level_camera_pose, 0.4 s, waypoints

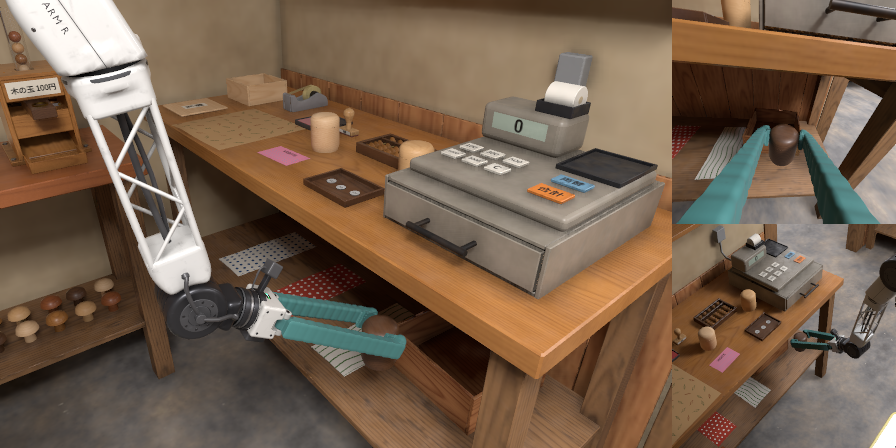R 87 657 768, 74 52 43, 50 0 -87, 73. Camera 1282, 0 47 88, 100 0 0
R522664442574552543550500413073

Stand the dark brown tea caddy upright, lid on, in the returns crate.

R522686442574552543550500414064
